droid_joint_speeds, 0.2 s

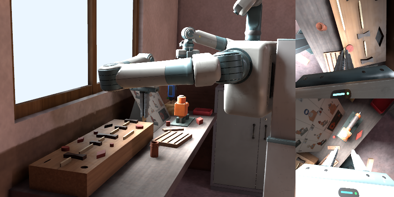R joints 97 65 -79 106 -82 106 -90, 543 -421 289, 0 0 -100, -73 -68 0, 56. L joints 82 25 -81 111 85 -96 3, 535 53 154, 1 -3 -100, 99 13 0, 6. Torso joints 688. Base. Camera -374 1515 528, 51 -84 -17, -85 -52 2

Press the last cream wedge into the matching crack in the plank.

[0.00, 0.00, 0.00, 0.00, 0.00, 0.00, -0.01, 0.57, -0.05, 0.54, 0.07, 0.17, 0.03, 0.01, -0.36, 1.00, 0.000, 0.000, 0.000, 0.00]
